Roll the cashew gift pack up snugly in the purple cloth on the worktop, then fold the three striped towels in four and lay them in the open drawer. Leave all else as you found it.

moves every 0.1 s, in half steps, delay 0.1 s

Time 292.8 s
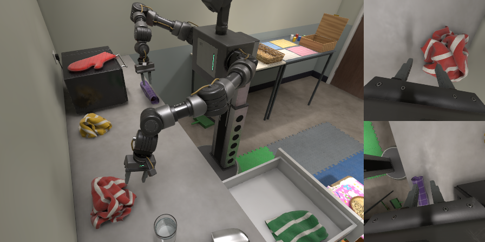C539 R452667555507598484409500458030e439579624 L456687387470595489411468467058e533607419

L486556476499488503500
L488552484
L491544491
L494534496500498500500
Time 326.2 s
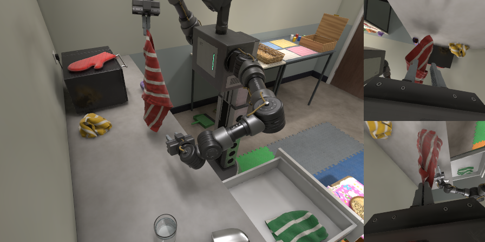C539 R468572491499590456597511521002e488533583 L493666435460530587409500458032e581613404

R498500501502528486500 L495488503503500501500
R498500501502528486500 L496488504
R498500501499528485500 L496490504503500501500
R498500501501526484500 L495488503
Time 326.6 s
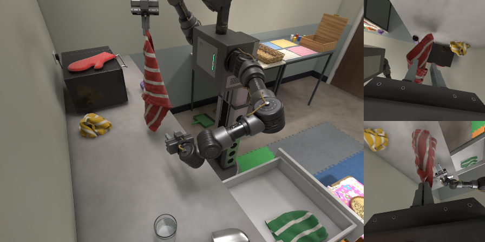C539 R467572491500590457600501502002e488534581 L492663436460529587409500458032e581614404

R497500504501526484500 L495488503503500501500
R499500503502526486500 L496486504
R498500501502528486500 L497488504
R500500500502528486500 L497488504501500502500
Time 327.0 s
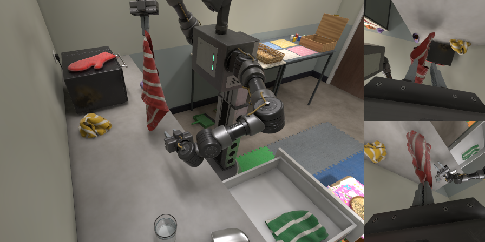C539 R467572491502590457598491484002e487535579 L491661436460527587409501458032e581614404

R498500501501528484500 L496488502
R499500503501526484500 L495490503503500501500
R496500502501526484500 L495488503503500501500
R498500501502526486500e498500501 L496490504503500501500
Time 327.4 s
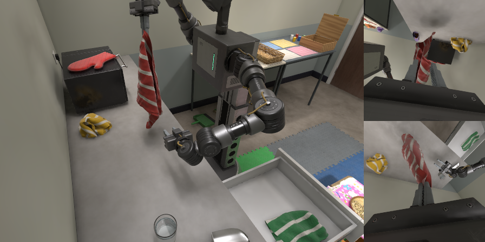C539 R467572491504590458592480466002e487536577 L490659437460526588409500458032e581613404

R498500501502526486500 L496488504
R499500503502528486500 L495488507503498501500
R499500503502528486500 L495488507
R498500501502528486500e504500498 L495490507503500501500
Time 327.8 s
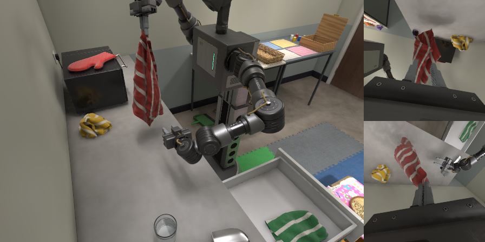C539 R466573491505591458582472449002e486536577 L489656438459524588409500458032e581613404

R498500501502526486500 L493488508
R499502503503526487500 L492488511503500501500
R499500503504526485500e504498498 L492488511
R498500501504528485500 L494490510503500501500
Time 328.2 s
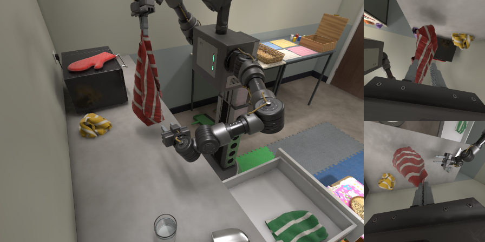C539 R466573491506591459568466435002e487536576 L488654439459523588409501458032e581614404

R498500501504528485500 L494488510
R498502501502528486500 L494488510503500501500
R498500501503526487500e501500497 L491488509
R497500504505526487500 L492490511501500502500
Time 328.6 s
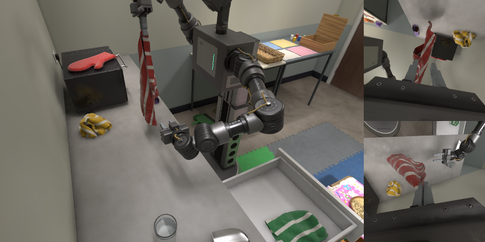C539 R466573491507591459550461423002e487537575 L487652441459521589409501458032e581614404

R497500504504526485500 L494488510501500502500
R499500503502528486500e498502501 L494488510503500501500
R498500501502528486500 L494488510503500501500
R498500501505526487500e503500501 L492490511503500501500
